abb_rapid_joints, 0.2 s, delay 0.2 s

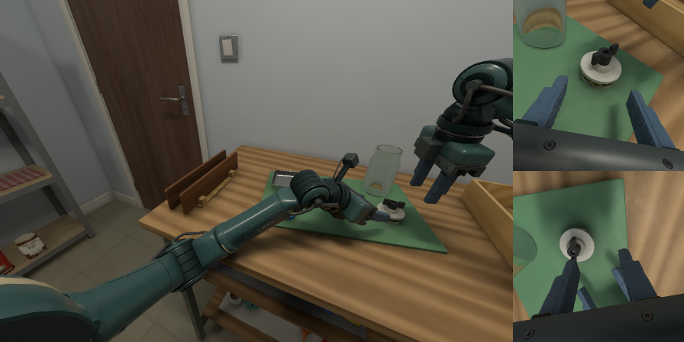R joints 100 30 -78 75 -90 105 121, 555 -179 961, 10 0 -100, -97 -23 -9, 44. L joints 50 9 -47 97 -141 58 8, 559 -98 884, 56 -70 -44, -78 -63 0, 66. Torso joints 243. Base. Camera 114 32 1197, 81 31 -50, 36 -93 0
T_ROB_R: MoveAbsJ [100.2,30.4,-78.5,74.5,-89.8,104.5,121.1], vmax, fine, tool0;
T_ROB_R: g_MoveTo 44.3;
T_ROB_L: MoveAbsJ [50.1,9.3,-46.6,96.8,-140.7,58.4,8.0], vmax, fine, tool0;
T_ROB_L: g_MoveTo 66.4;
Set_torso [243.2];
Set_base [0.0,0.0,0.0];

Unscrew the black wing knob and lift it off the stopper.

T_ROB_R: MoveAbsJ [98.5,23.6,-79.8,63.9,-89.0,105.2,123.3], vmax, fine, tool0;
T_ROB_L: MoveAbsJ [50.1,9.4,-46.5,96.8,-140.7,58.4,7.9], vmax, fine, tool0;
